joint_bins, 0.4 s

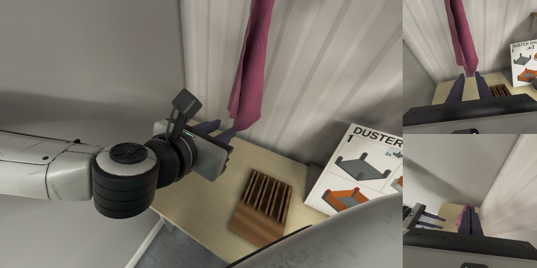R joints 138 69 -90 95 -63 86 -1, 469 -296 557, 56 43 -71, 61 -79 0, 2. L joints 102 12 -102 127 -155 54 90, 383 -184 312, 49 -76 -43, -84 -55 0, 33. Torso joints 363. Base. Head -22 46. Camera 145 -30 583, 64 -26 -72, -37 -93 0

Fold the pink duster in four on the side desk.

128 127 128 127 128 129 128 0 126 130 126 107 116 95 122 66 127 128 128 128 128 128
